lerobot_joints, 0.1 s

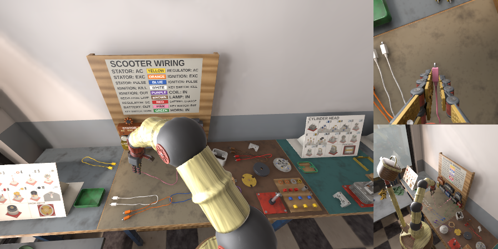R joints -26 20 27 86 11 37 -42, 599 318 103, 10 18 -98, 87 -50 0, 11. Torso joints 213. Base. Camera 59 172 863, 73 -21 -65, -27 -96 0
{"j1.pos": -26.4, "j2.pos": 19.6, "j3.pos": 26.9, "j4.pos": 86.2, "j5.pos": 10.6, "j6.pos": 37.4, "j7.pos": -41.5, "grip.pos": 9, "t1.pos": 212.5, "forward.pos": 0.0, "left.pos": 0.0, "turn_left.pos": 0.0}

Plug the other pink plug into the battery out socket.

{"j1.pos": -25.0, "j2.pos": 18.3, "j3.pos": 26.7, "j4.pos": 87.5, "j5.pos": 8.4, "j6.pos": 36.8, "j7.pos": -32.3, "grip.pos": 0, "t1.pos": 212.5, "forward.pos": 0.0, "left.pos": 0.0, "turn_left.pos": 0.0}
